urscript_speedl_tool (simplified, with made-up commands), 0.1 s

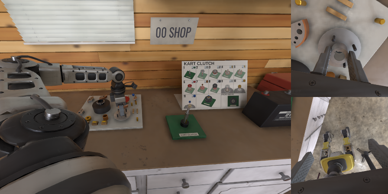R 285 13 15, 0 100 0, 64 0 -77, 110. L -131 392 465, 0 100 0, 29 0 -96, 33. Base. Head 50 33. Camera 446, 0 54 84, 100 0 0

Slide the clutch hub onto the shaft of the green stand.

right: speedl(in_tool([0.000, 0.000, 0.000, 0.00, 0.00, 0.00]), a=5)
right: rq_move(0)
left: speedl(in_tool([0.001, 0.000, -0.071, 0.00, 0.00, 0.00]), a=5)
left: rq_move(255)
set_base([0.000, 0.000, 0.00])
set_head([0.00, 0.00])
